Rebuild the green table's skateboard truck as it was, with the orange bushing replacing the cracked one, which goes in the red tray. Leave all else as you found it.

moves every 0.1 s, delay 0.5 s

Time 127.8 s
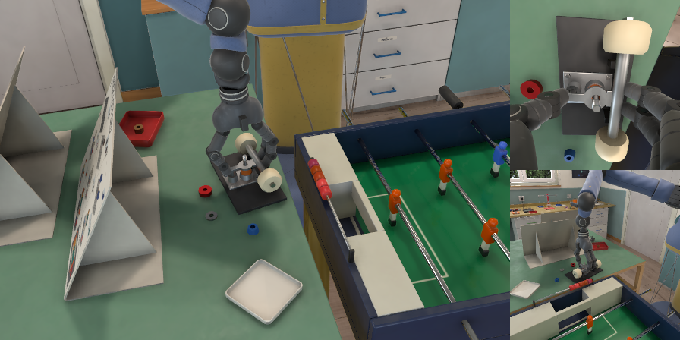C539 R478687491504600501593496536071t500454676i515547678m485547678e392561548

R501503500
R501504500
R501505501
R501498501
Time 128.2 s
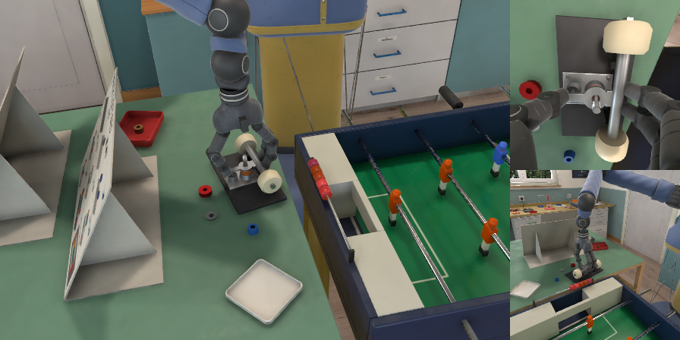C539 R478688491504600501593496536070t500454676i515547677m485547678e392560548

hold
hold
hold
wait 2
R501498501
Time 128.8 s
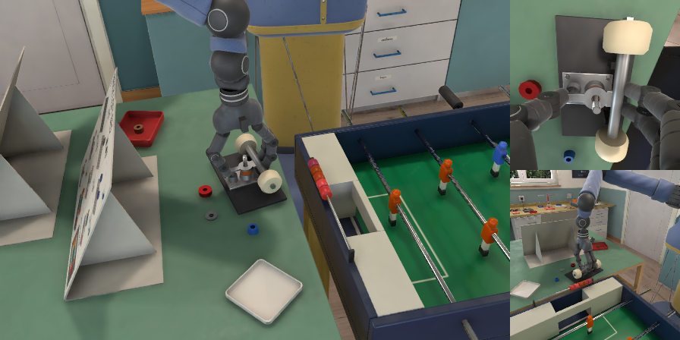C539 R478688491504600501593496536070t500454676i515546677m485546678e392561548

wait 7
Rt500527494i500479497m500479497
R501500501t500511498i500491499m500491499
Rt500499500i500501500m500501500
R501499501500499500500t500498500i500502500m500502500
Rt500498500i500503500m500503500
R501498501t500497500i500503500m500504500
R501492501t500492500i500507500m500507500
R501484501500501501500
R501476501
